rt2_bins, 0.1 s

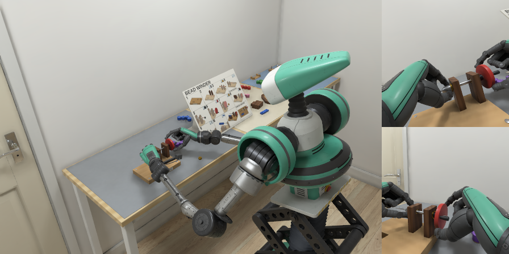R 653 136 880, 42 76 -50, 77 -1 64, 38, tips 14 11 124, 15 82 125, 6 45 63, -10 43 56, -22 42 51. L 652 247 879, 61 -50 -62, -71 0 -70, 3, tips 15 -33 124, 16 -58 126, 7 -45 63, -10 -42 56, -22 -42 51. Base. Camera -470 1009 1773, 65 -58 -50, -69 -72 -6

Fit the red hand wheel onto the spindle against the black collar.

0 128 128 128 128 128 128 196 128 128 128 128 128 128 128 128 128 128 128 128 128 128 128 128 128 128 128 128 128 255 128 128 128 128 128 128 128 128 128 128 128 128 128 128 128 128 128 128
